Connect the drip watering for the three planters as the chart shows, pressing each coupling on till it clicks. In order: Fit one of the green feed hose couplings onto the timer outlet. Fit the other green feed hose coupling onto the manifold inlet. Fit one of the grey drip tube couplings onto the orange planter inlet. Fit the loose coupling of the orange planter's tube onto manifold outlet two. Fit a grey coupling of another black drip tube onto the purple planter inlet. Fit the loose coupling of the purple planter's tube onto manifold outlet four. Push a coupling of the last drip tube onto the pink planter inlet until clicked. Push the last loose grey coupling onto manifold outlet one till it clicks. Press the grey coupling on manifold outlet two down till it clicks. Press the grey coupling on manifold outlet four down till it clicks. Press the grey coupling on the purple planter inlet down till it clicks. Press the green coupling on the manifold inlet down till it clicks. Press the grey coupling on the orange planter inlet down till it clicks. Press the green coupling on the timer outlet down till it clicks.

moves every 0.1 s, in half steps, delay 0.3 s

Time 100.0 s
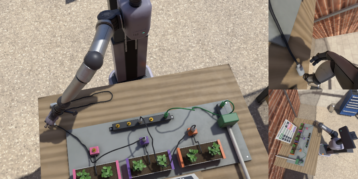C564 R386844370465591523446500416036t513515604i520563605m505564605r492534555e456752414

R498518505499500496500
R493536509496500495500
R489554511495502493500e492554497
R489560511495502493500e490562497
R492548507e487546499
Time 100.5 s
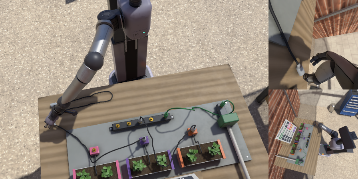C564 R386845370464591523446500416036t513515604i520563605m505564605r492534555e457753413

R494534507e490534502
R499516503497500499500
hold
hold
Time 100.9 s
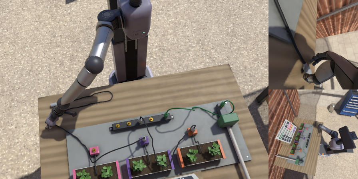C564 R384853372468592521445500416036t513515604i520563605m505564605r492534555e456762413

R501498502t499504500i500497500m500496500
Ri500496500m500495500
Rt500504500i500496500m500495500
Rt500504500i500496500m500495500
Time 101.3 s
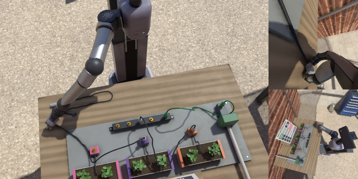C564 R384856372468593520445500416036t513515604i520563605m505564605r492534555e456764413

Ri500496500m500495500
Rt500503500i500496500m500495500
Rt500503500i500496500m500495500
Rt500504500i500496500m500495500
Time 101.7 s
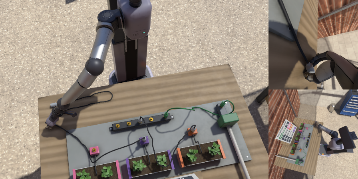C564 R384856372468593520445500416027t513519604i520559605m505558605r492534555e456764413

Rt500499500i500496500m501500500
Ri500496500m500501499
Ri500496500
Ri500495500
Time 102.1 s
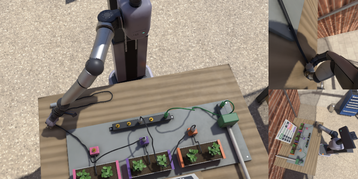C564 R384856372468593520446500416019t513522604i520554605m505553606r492534555e456764413

Rt501506499i499499499m500498499
Rt501514497i499496498m500494498r500500498
Rt502521494i498493497m500491497
Rt501514497i499494498m500494499r500500497
